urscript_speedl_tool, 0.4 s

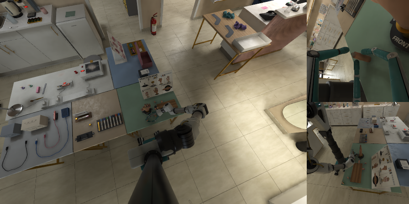R -75 1190 289, -82 42 -39, 38 91 20, 32, tips 0 -32 200, 15 7 200, -18 6 200. Base. Camera 1235, 0 92 40, 100 0 0

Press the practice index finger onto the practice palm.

speedl(in_tool([-0.005, 0.000, 0.020, -0.84, -0.13, -0.42]), a=5)
rq_move(193)
set_thumb([0.000, 0.015, 0.000])
set_index([0.011, 0.008, 0.000])
set_middle([-0.008, 0.011, 0.000])
set_base([0.000, 0.000, 0.000])
